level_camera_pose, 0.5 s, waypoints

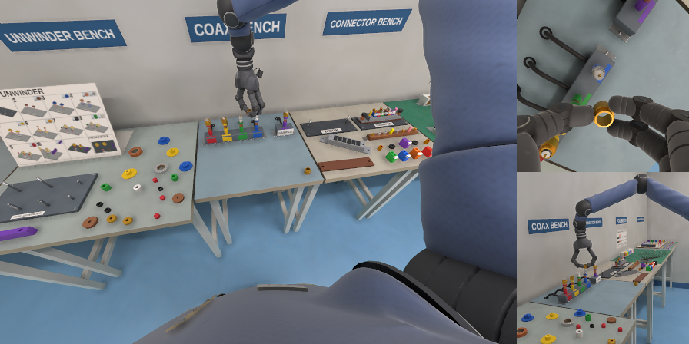R -38 415 682, 6 100 -7, 66 -9 -75, 14, tips 0 -21 158, 15 16 160, -15 16 160. Base. Camera 562, 0 77 64, 100 0 0
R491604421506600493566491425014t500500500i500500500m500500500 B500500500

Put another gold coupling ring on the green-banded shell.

R482603421508600496588491454000t500506497i500494497m500492496
